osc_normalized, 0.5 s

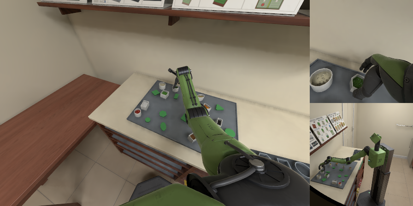R 708 -397 69, 20 15 -97, 61 -79 0, 62, tips 15 9 125, 24 86 126, 6 87 125, -10 40 65. Base. Head -18 48. Camera 125 -25 592, 64 -21 -74, -31 -95 0

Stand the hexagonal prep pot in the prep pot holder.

[0.003, -0.004, -0.052, 0.000, 0.000, 0.000, -0.24, -0.001, -0.012, 0.000, 0.001, -0.012, 0.000, -0.001, -0.021, 0.000, 0.000, 0.000, 0.008, 0.000, 0.000, 0.000, 0.000, 0.000]
